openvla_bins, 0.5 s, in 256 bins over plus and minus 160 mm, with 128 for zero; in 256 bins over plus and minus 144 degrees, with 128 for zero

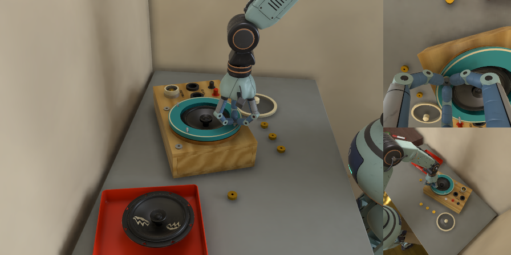R 117 -14 996, -1 82 57, -85 -31 43, 13, tips 0 -15 132, 12 7 132, -13 7 132. Base. Camera 688, 1 -82 -58

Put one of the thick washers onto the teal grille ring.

128 133 132 128 128 128 0 128 128 128 128 128 128 128 128 128 128 128 128
